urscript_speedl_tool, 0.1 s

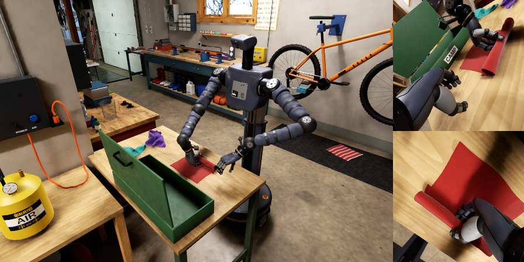R 7 892 1295, 65 50 57, -29 86 -41, 26, tips 16 23 126, 22 65 126, 4 63 124, -13 60 122, -28 61 110. L 147 853 1123, -14 99 -2, 98 14 13, 48, tips 15 -16 124, 21 -78 125, 4 -78 125, -13 -79 121, -27 -81 109. Base. Camera 926, -1 46 89, 100 2 0

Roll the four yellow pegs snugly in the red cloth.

speedl(in_tool([0.000, 0.000, 0.000, 0.00, 0.00, 0.00]), a=5) # right
rq_move(228) # right
set_thumb([0.000, 0.000, 0.000]) # right
set_index([0.000, 0.000, 0.000]) # right
set_middle([0.000, 0.000, 0.000]) # right
set_ring([0.000, 0.000, 0.000]) # right
set_little([0.000, 0.000, 0.000]) # right
speedl(in_tool([0.138, -0.029, -0.002, 0.20, -0.12, -0.52]), a=5) # left
rq_move(122) # left
set_thumb([0.000, 0.000, 0.000]) # left
set_index([0.000, 0.000, 0.000]) # left
set_middle([0.000, 0.000, 0.000]) # left
set_ring([0.000, 0.000, 0.000]) # left
set_little([0.000, 0.000, 0.000]) # left
set_base([0.000, 0.000, 0.00])
